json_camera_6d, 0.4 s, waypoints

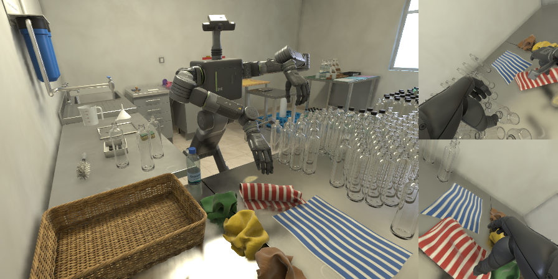R 223 110 911, 9 97 22, 22 19 -96, 92, tips 15 -6 125, 21 101 126, 4 102 125, -12 99 122, -27 97 106. L 387 -175 1024, 4 92 38, -38 -34 86, 45, tips 15 -17 124, 21 -77 125, 4 -77 125, -13 -77 121, -28 -79 110. Base. Camera 604, -4 -92 -38
{"right": {"position": [0.223, 0.110, 0.911], "rotation": [0.972, -0.133, 0.194, 0.218, 0.195, -0.956], "gripper": 0.092, "thumb": [0.015, -0.006, 0.125], "index": [0.021, 0.101, 0.126], "middle": [0.004, 0.102, 0.125], "ring": [-0.012, 0.099, 0.122], "little": [-0.027, 0.097, 0.106]}, "left": {"position": [0.387, -0.175, 1.024], "rotation": [-0.925, 0.178, -0.335, -0.377, -0.336, 0.863], "gripper": 0.045, "thumb": [0.015, -0.017, 0.124], "index": [0.021, -0.077, 0.125], "middle": [0.004, -0.077, 0.125], "ring": [-0.013, -0.077, 0.121], "little": [-0.028, -0.079, 0.110]}, "base": [0.000, 0.000, 0.000]}

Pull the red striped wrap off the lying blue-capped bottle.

{"right": {"position": [0.257, 0.126, 0.904], "rotation": [0.994, -0.076, 0.073, 0.092, 0.282, -0.955], "gripper": 0.069, "thumb": [0.015, 0.006, 0.124], "index": [0.021, 0.086, 0.125], "middle": [0.004, 0.089, 0.125], "ring": [-0.012, 0.089, 0.122], "little": [-0.027, 0.089, 0.109]}, "left": {"position": [0.386, -0.175, 1.024], "rotation": [-0.925, 0.178, -0.335, -0.377, -0.335, 0.864], "gripper": 0.045, "thumb": [0.015, -0.016, 0.124], "index": [0.021, -0.077, 0.125], "middle": [0.004, -0.077, 0.125], "ring": [-0.013, -0.077, 0.121], "little": [-0.028, -0.079, 0.110]}, "base": [0.000, 0.000, 0.000]}
